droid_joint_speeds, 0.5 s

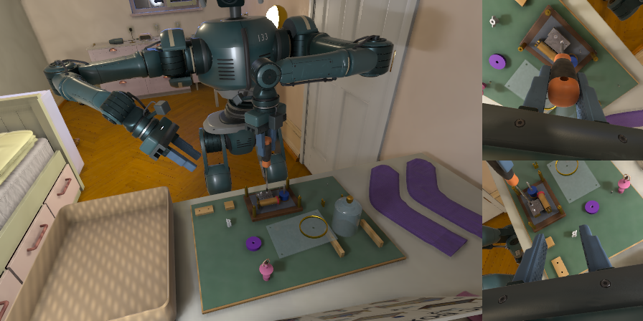R joints 88 80 -93 120 -62 49 -46, 411 -214 230, 22 69 -69, 95 -31 0, 41. L joints 91 15 -90 104 -88 91 -61, 376 -11 204, 0 1 -100, -49 87 1, 30. Torso joints 407. Base. Camera 993 -201 590, -82 15 -55, 23 97 -7

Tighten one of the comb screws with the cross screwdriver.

[0.00, 0.00, 0.00, 0.00, 0.00, 0.01, 0.00, 0.62, 0.05, 0.01, -0.04, 0.01, 0.04, -0.05, 2.01, 1.00, -0.002, 0.000, 0.000, 0.000]
